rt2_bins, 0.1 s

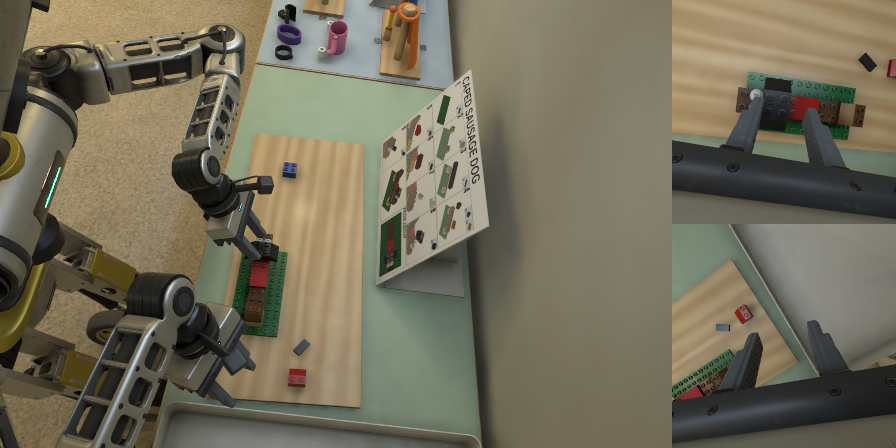R 387 -236 202, 38 -18 -91, -43 -90 0, 48. L 396 49 128, 44 -8 -90, -15 -99 1, 42. Base. Camera 445 -465 947, 10 56 -82, 99 -3 11

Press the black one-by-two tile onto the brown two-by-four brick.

0 128 128 128 128 128 128 143 136 114 126 128 128 116 145 128 128 128
